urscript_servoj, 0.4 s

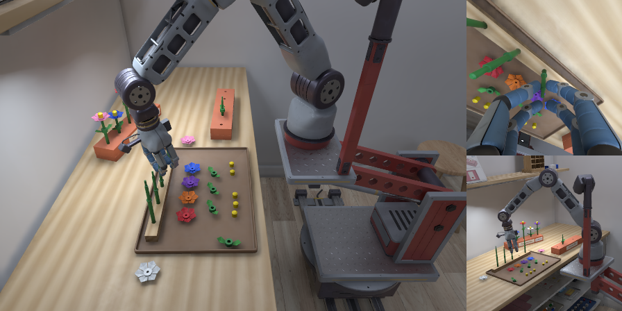R joints -28 32 102 -3 56 78, 757 234 95, -13 -12 -98, 66 -75 0, 7, tips 18 -12 147, 18 10 147, -18 10 146, -18 -11 146. Torso joints 358. Base. Camera 576 927 658, -1 -80 -60, -100 1 1
servoj([-0.4921, 0.5580, 1.7843, -0.0481, 0.9701, 1.3669])
rq_move(242)
set_thumb([0.018, -0.012, 0.147])
set_index([0.018, 0.010, 0.147])
set_middle([-0.018, 0.010, 0.146])
set_ring([-0.018, -0.011, 0.146])
set_torso([0.358])
set_base([0.000, 0.000, 0.0000])

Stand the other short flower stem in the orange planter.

servoj([-0.4888, 0.5120, 1.7631, -0.0465, 1.0373, 1.3600])
rq_move(243)
set_thumb([0.018, -0.013, 0.146])
set_index([0.018, 0.010, 0.146])
set_middle([-0.018, 0.004, 0.146])
set_ring([-0.018, -0.005, 0.146])
